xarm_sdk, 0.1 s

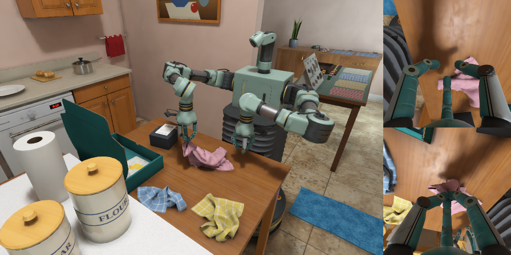R 539 -128 155, 0 0 -100, -99 16 0, 0, tips 0 -6 148, 7 4 148, -5 3 145. L 367 75 86, 0 0 -100, 87 50 0, 35, tips 0 26 146, 22 -12 147, -22 -13 147. Base. Camera 1211 426 710, -68 -54 -50, -61 79 -1
right.set_servo_cartesian([539.1, -128.0, 155.1, 179.9, 0.1, -99.3])
right.set_gripper_position(0)
right.move_thumb(0.0, -5.8, 147.5)
right.move_index(7.5, 4.4, 148.3)
right.move_middle(-5.2, 2.7, 144.5)
left.set_servo_cartesian([366.8, 74.6, 85.7, 179.9, -0.1, 119.8])
left.set_gripper_position(207)
left.move_thumb(0.0, 25.6, 146.2)
left.move_index(21.9, -12.4, 146.7)
left.move_middle(-21.9, -12.7, 146.5)
base.move(0.0, 0.0, 0.0)

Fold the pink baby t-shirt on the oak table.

right.set_servo_cartesian([540.9, -131.2, 159.8, 179.9, 0.0, -100.0])
right.set_gripper_position(272)
right.move_thumb(0.0, 25.8, 123.7)
right.move_index(-30.9, -18.0, 109.4)
right.move_middle(26.8, -15.3, 114.5)
left.set_servo_cartesian([367.1, 75.1, 86.2, 179.9, -0.1, 119.8])
left.set_gripper_position(205)
left.move_thumb(0.0, 25.5, 146.2)
left.move_index(22.5, -12.5, 146.7)
left.move_middle(-22.6, -12.6, 146.6)
base.move(0.1, -0.1, 0.0)
